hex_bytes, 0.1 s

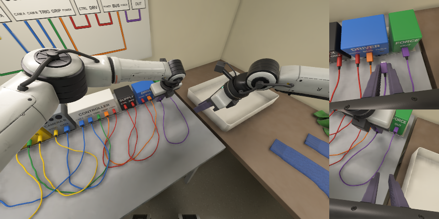R 152 391 365, -36 86 37, 71 0 70, 25. L -29 444 481, -24 87 43, 87 0 50, 17. Base. Head 0 48. Camera 502, 0 74 67, 100 0 0

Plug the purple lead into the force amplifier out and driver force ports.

800800800800800800CE58287F982E800800800FF8800800800800800
